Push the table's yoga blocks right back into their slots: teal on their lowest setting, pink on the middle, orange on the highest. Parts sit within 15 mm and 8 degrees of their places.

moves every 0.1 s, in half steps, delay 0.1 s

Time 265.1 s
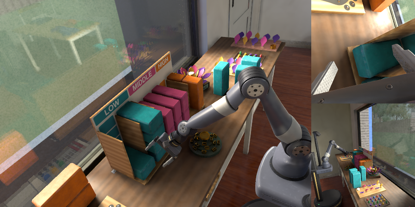C537 R462723434427568495437435543105e568628428

B518534501
B522541501
B525548500
B527552500
B529555501
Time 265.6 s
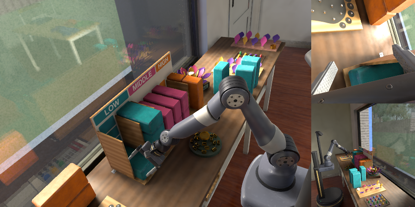C537 R438723421427568495437435543105e544628415

B530558501
B531559501
B531559501
B529555501
B526551500
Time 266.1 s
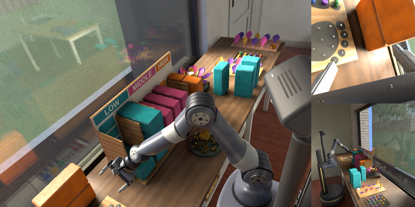C537 R409723404427568495437435542105e519628401

B523544500
B521539501
B517531501
B512522500
B507514500
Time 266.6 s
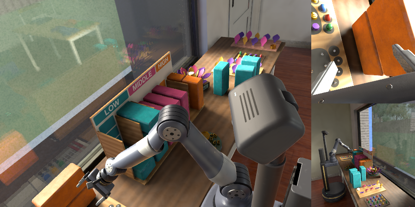C537 R388723393427568495437435542105e495628389

hold
hold
hold
hold
hold
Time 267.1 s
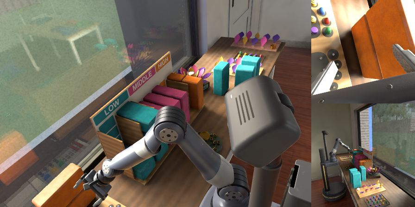C537 R386723391427568494437435542105e492628387

hold
hold
R491484510495498498500
R480470520490496495500
R467456533488494490500
R457448541486494484500
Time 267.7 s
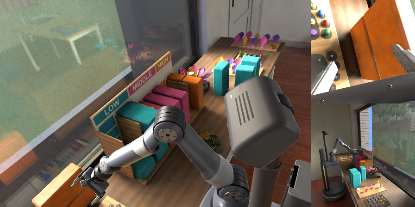C537 R383720393428569491435438543105e492628388

R456454544486496479500
R456464544488498479500
R461474540489500481500
R464476536491502480500
R469478532493504481500
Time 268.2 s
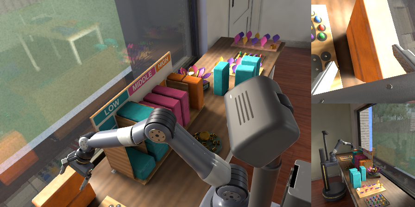C537 R371709405443579480424457548105e483636396

R472480529494504483500
R478482527495504485500
R482482526495504487500
R490486519497502491500
R496490512498502494500
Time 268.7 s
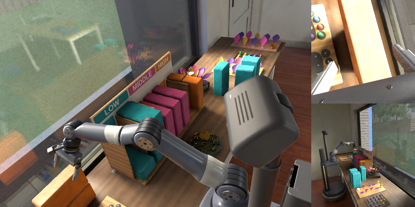C537 R363704413457587477419474553105e469653403

hold
R503496501500500500500
hold
hold
R492514490
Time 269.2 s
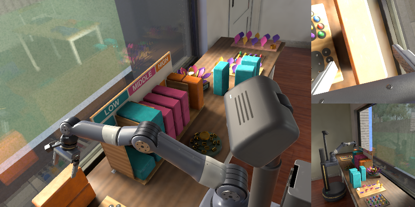C537 R363703414458588477419476554105e468654403

R482532481
R473546474
R470550470
R471552472500498500500
R473548478
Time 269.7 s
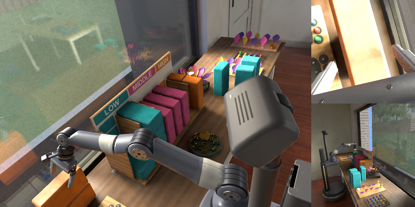C537 R356714408459588477419476553105e464661401

R483532487
R493518492501500502497
R505506492
R514502491500500500500
R521498488
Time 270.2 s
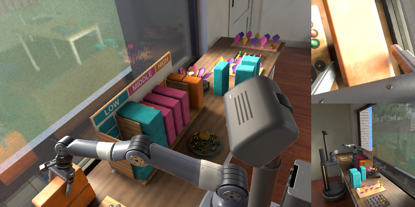C537 R353721404458588477419476553102e460668400

R525500487500500500496
R524498489
R519500493500500500460
R509492497500500500460
R504484499500500500463
